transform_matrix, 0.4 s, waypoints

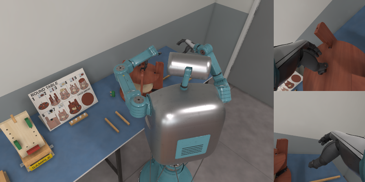R 619 -201 379, 43 51 -74, 88 -5 47, 81, tips 15 -2 124, 21 95 126, 4 94 125. L 629 86 249, 0 0 -100, -87 -49 0, 39, tips 21 -22 124, 21 -76 125, 4 -77 125. Base. Camera -607 409 1216, 70 -16 -70, -21 -98 2
right matrix: -0.206 0.880 0.428 0.619 0.857 -0.049 0.513 -0.201 0.473 0.472 -0.744 0.379; gripper: 0.081; thumb: 0.015 -0.002 0.124; index: 0.021 0.095 0.126; middle: 0.004 0.094 0.125
left matrix: 0.493 -0.870 0.002 0.629 -0.870 -0.493 -0.004 0.086 0.004 0.000 -1.000 0.249; gripper: 0.039; thumb: 0.021 -0.022 0.124; index: 0.021 -0.076 0.125; middle: 0.004 -0.077 0.125
base: 0.000 0.000 0.000

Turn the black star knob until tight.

right matrix: -0.206 0.880 0.428 0.619 0.857 -0.049 0.513 -0.200 0.472 0.472 -0.744 0.379; middle: 0.004 0.095 0.125
left matrix: 0.494 -0.870 -0.002 0.614 -0.870 -0.494 -0.002 0.113 0.001 0.003 -1.000 0.247; gripper: 0.049; thumb: 0.013 -0.012 0.124
